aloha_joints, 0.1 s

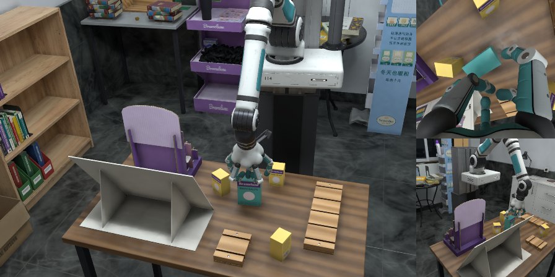R joints 9 42 106 -2 43 -8, 515 -80 132, -20 1 -98, 98 0 -20, 31, tips 0 17 125, 55 -18 147, 16 22 108, -16 21 108, -54 -18 147. Torso joints 761. Base. Camera 1665 83 1035, -81 -21 -54, -21 98 -6
[0.161, 0.733, 1.858, -0.037, 0.748, -0.135, 0.20, 0.000, 0.017, 0.125, 0.055, -0.018, 0.147, 0.016, 0.022, 0.108, -0.016, 0.021, 0.108, -0.054, -0.018, 0.147, 0.761, 0.000, 0.000, 0.000]

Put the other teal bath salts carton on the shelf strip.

[0.159, 0.745, 1.854, -0.052, 0.744, -0.128, 0.20, 0.000, 0.016, 0.124, 0.055, -0.018, 0.147, 0.016, 0.022, 0.109, -0.016, 0.022, 0.108, -0.054, -0.018, 0.147, 0.761, 0.000, 0.000, 0.000]
